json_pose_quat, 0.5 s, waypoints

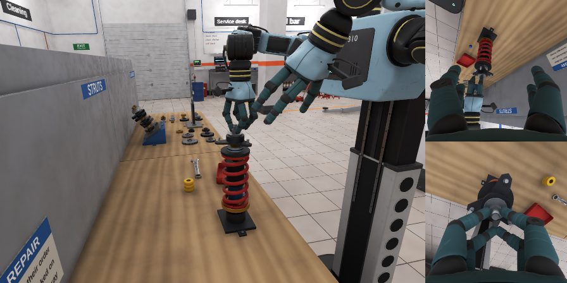R 469 29 1078, 0 0 -100, 34 -94 0, 12, tips 19 -15 129, 19 13 130, -19 5 127, -19 -5 127. L 448 235 1171, 26 -46 -85, 86 50 0, 112, tips 19 66 131, 19 -66 131, -19 -66 131, -19 66 131. Base. Camera 696 687 1264, -20 -93 -31, -97 22 -3
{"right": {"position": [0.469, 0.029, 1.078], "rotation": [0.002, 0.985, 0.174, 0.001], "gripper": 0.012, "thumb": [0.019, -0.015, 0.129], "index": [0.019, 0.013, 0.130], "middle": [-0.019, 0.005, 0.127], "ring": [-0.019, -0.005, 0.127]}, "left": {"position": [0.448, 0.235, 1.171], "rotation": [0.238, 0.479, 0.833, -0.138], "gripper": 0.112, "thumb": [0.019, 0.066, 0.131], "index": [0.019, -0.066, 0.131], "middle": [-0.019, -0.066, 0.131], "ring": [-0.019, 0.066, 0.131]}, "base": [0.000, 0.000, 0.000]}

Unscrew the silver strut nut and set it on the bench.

{"right": {"position": [0.487, 0.017, 1.078], "rotation": [-0.002, 0.693, 0.721, -0.001], "gripper": 0.000, "thumb": [0.019, 0.009, 0.117], "index": [0.019, -0.025, 0.104], "middle": [-0.019, -0.022, 0.108], "ring": [-0.019, 0.022, 0.108]}}
